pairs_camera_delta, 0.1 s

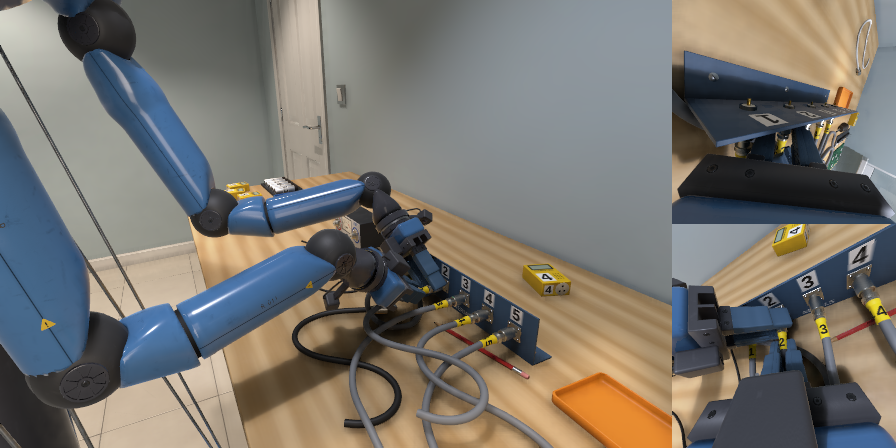R 140 124 729, 66 35 66, 39 59 -71, 10. L 181 115 751, 48 82 -31, 25 -46 -85, 25. Base. Camera 1262, -5 -94 -34

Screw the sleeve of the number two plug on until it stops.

R: position x=+1 y=+0 z=+1 rotation rx=-0.1 ry=+0.0 rz=+0.1 grip=-2 | L: position x=+0 y=+0 z=+0 | base forward=+0 left=+0 turn_left=+0.0
